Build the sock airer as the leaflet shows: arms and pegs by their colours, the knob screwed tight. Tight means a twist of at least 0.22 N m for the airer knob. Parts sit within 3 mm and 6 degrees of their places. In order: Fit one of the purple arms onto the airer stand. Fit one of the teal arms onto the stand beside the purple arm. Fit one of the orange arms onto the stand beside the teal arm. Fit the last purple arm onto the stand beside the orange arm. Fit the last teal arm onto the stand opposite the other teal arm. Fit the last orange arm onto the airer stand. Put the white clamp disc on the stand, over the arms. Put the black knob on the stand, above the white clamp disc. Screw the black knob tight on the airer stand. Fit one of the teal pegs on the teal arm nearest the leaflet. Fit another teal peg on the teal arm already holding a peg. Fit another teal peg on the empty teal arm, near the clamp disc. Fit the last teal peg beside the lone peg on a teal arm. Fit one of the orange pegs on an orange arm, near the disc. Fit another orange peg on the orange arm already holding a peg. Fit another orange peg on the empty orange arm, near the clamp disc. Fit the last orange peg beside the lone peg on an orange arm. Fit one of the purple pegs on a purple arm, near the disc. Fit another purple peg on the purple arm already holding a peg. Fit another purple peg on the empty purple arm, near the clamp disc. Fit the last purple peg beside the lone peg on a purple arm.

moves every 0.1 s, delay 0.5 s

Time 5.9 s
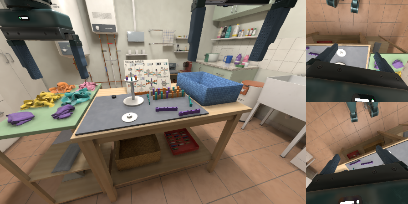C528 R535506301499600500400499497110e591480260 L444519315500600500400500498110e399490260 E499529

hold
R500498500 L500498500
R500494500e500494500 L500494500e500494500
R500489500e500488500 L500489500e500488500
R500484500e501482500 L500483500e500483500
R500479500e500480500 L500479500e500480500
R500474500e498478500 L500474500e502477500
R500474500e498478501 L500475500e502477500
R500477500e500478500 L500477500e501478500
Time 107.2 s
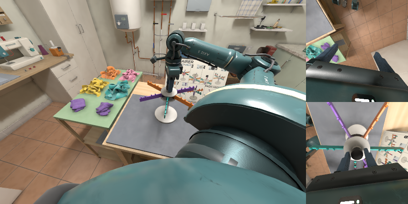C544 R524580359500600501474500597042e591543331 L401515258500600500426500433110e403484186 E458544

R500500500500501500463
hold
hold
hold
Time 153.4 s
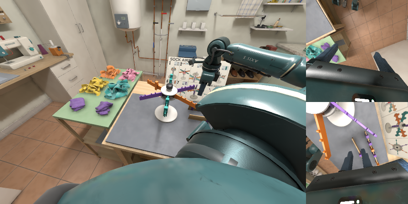C544 R569588352499600500541500591026e616536294 L401513258500600500426500433110e403483187 E458544

R545533484500492499500e500505480
R532529489500494499500e500505489
R518519494
R506508498500499500500
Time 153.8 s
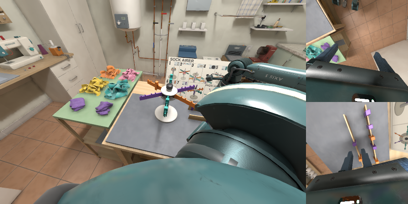C544 R593603344499600500529500596026e619536275 L401513258500600500426500433110e403483187 E458544

R500503500
hold
hold
R500500500
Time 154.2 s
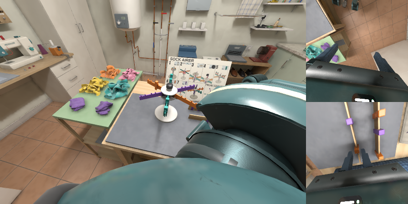C544 R608616339500600500520500598026e619538269 L401512258500600500426500433110e403483187 E458544

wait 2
R500502499
R500505499500501500500
R500510499
R500513500
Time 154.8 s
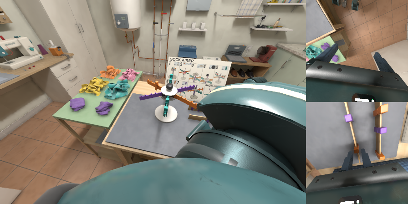C544 R608616339500600500520500598026e619538269 L401513258500600500426500433110e403483187 E458544

R500513500
R500511500
R500506500
hold
hold
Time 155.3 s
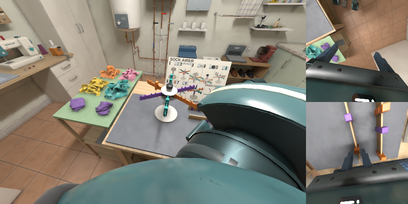C544 R608619339500600500521500598026e619538270 L401513258500600500426500433110e403483187 E458544

R500500500501500500474
hold
R500500500500500500500
hold
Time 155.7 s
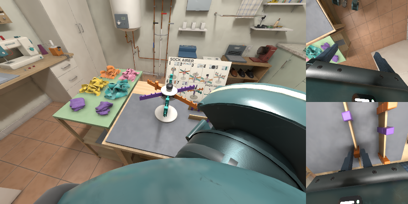C544 R608623339500600500521500598026e619539271 L401513258500600500426500433110e403483187 E458544

hold
hold
R500487500e499499496
R498473501e499495494
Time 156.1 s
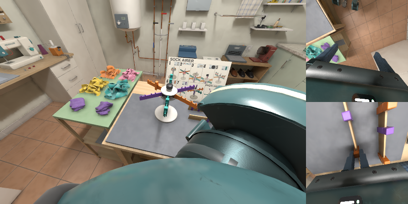C544 R608623339500600500521500598015e619539270 L401513258500600500426500433110e403483187 E458544

R489461504500502500500e499490498
R478454508500504500500e500489503 Le499500500
R466455514500505500500e500491513
R458460518500506500500e500492523
R454464518499507500500e499496530
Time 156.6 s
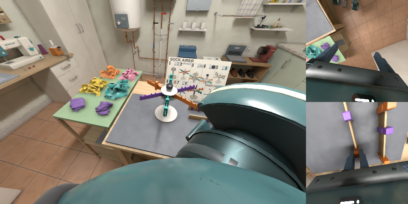C544 R608618339500600500521500598015e619538269 L401512258500600500426499433110e403483187 E458544

R453463519499507500500e497498536
R453463519500507500500
R453463519500507500500
R453463519500507501500
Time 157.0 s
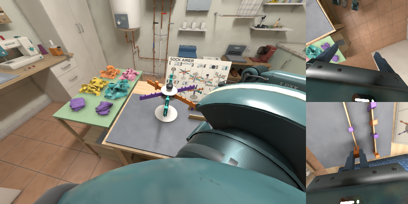C544 R597601343500600501527499596015e619534274 L401513258500600500426500433110e403484187 E458544

R452464520500507501500
R451468520500507500500
R448472521500508500500
R446480522500508500500
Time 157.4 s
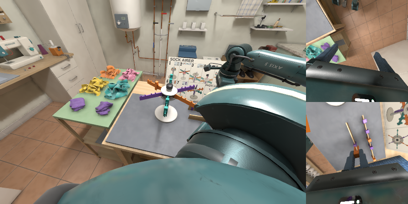C544 R577585351501600500536500593015e616533290 L401513258500600500426499433110e403484187 E458544

R444488523500507500500
R441494524500507500500
R441498524501507500500e451509543 Le500500500
R441500523501507500500
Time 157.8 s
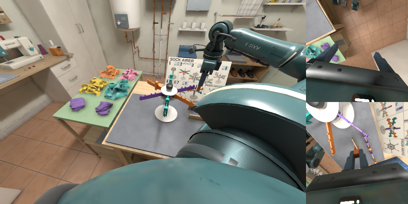C544 R553568361500600500547500588015e607535313 L401513258500600500426499433110e403483187 E458544

R441500523501507501500
R441502523500507501500e447495526 Le500500500
R444503522500507500500e452484519 Le500500500
R458510518501505500500e466486511
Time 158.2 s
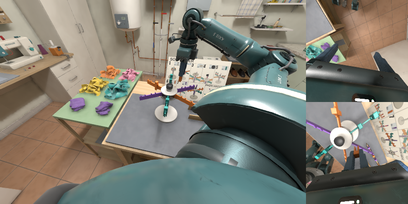C544 R529565370500600499557501582015e587539334 L401513258500600500426499433110e403483187 E458544

R475519511502503500500e482498505
R490518505501501501500e496503501
R497510502
R500503501
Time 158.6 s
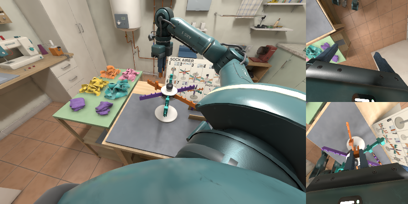C544 R507565379500600498564501577015e564537345 L401513258500600500426499433110e403483187 E458544

hold
hold
hold
R500504499
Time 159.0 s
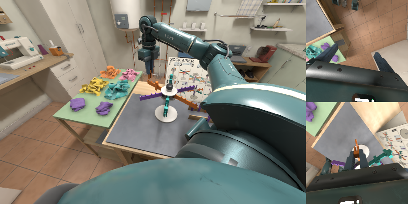C544 R497572383500600499567500574015e560537347 L401513258500600500426499433110e403484186 E458544

R501510499501500500500
R501518499
R501523500
R500525500
R500522500
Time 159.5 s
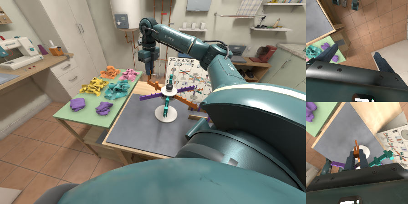C544 R497572383500600500567501574015e560538347 L401513258500600500426499433110e403484186 E458544

R500513500
hold
hold
R500501500500500500511
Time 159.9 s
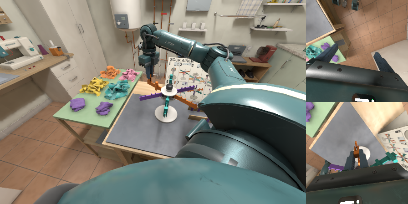C544 R498580383500600500567500574015e562541346 L401513258500600500426500433110e403484186 E458544

hold
hold
hold
hold
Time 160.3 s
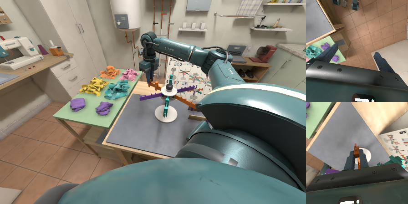C544 R498585383500600501567500574015e562542346 L401513258500600500426500433110e403484187 E458544

hold
R500486500
R502472500
R510461498500499500500
R523461495500497500500
R541474491500495500500
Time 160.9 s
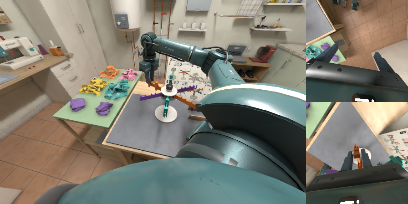C544 R498585383500600501567500574026e562542346 L401513258500600500426500433110e403484186 E458544

R556491488499494500500
R564501487499493500500
R563505487499493499500
R562510487500493499500
